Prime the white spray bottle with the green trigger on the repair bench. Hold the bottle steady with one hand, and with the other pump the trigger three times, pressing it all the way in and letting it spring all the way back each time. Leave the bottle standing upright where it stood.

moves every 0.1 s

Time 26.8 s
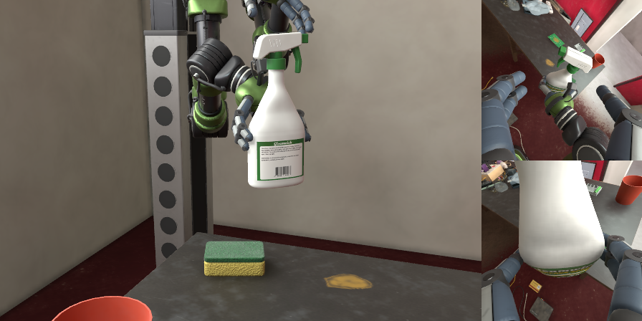C515 R515543461525556421405500469095t500444645i512556647m488557646e480553575 L519492491512563423412471462104t500561645i512440647m488440647e523511612

R467497445500507500500
R467496445500507501500
R467496445500507501500 L500499503
R467496445500508501500
R467496444500508500500
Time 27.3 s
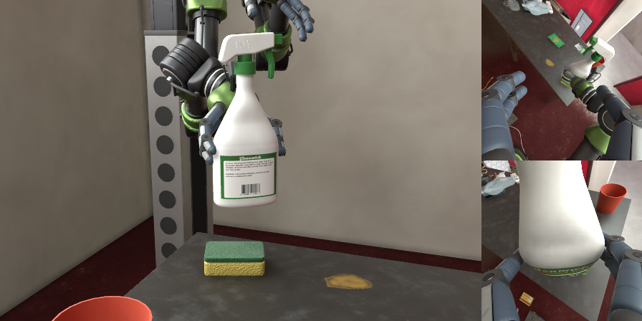C515 R501543436517556419402500479095t500444645i512556647m488557646e477549555 L519492491512563423412471462104t500561645i512440647m488440647e523511612

R468496444500507500500
R468496444500507500500
R468499445500507500500
R468502446500507500500
R468509447499507501500
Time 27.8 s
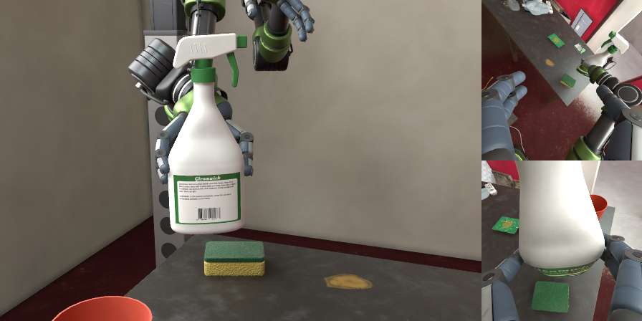C515 R487544411509557418401500490095t500444645i512556647m488557646e473539536 L519492491512563423412471462104t500561645i512440647m488440647e523511612

R470515448499507501500
R471524451500507501500
R474530456500506500500
R479535466500505500500
R485535476
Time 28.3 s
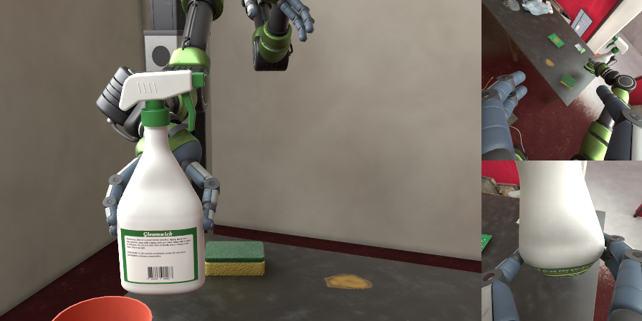C515 R474556389501557418400500499095t500444645i512556647m488557646e469526521 L519492491512563423412471462104t500561645i512440647m488440647e523511612

R491531486500502501500
R495524493
R498516498
R499510501
hold
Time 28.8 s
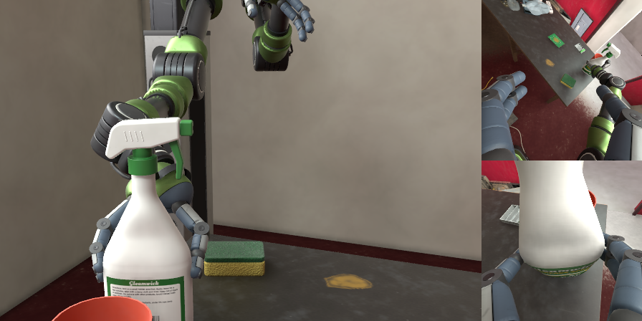C515 R472567384499557418400499500095t500444645i512556647m488557646e468519515 L519492491512563423412471462104t500561645i512440647m488440647e523511612

hold
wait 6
R500497502t500514501i500489501m500489501
Rt500499500i500500501m500500501
Rt500498500i500501500m500501500
Rt500497500i500502500m500502500
